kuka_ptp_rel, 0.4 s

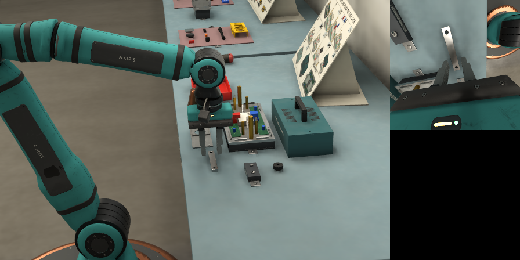R joints 25 -27 131 0 76 -94, 341 -132 27, -1 0 -100, -93 36 0, 30. Base. Camera -268 -1447 782, 36 83 -43, 91 -42 -5

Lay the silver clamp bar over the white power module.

PTP_REL {A1 0.05, A2 0.16, A3 0.81, A4 0.00, A5 -0.97, A6 -0.04}
